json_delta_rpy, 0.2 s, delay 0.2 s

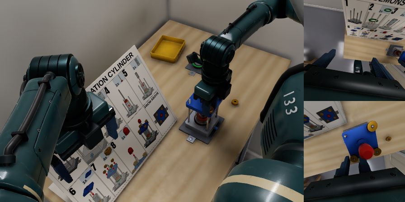R 327 -97 147, 0 0 -100, -1 -100 0, 28. L 384 262 316, 0 0 -100, 0 -100 0, 110. Base. Camera 88 381 794, 46 -47 -76, -76 -64 -6

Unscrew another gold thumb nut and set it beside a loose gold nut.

{"right": {"rotation": {"roll": 0.0, "pitch": 0.0, "yaw": -25.6}}}
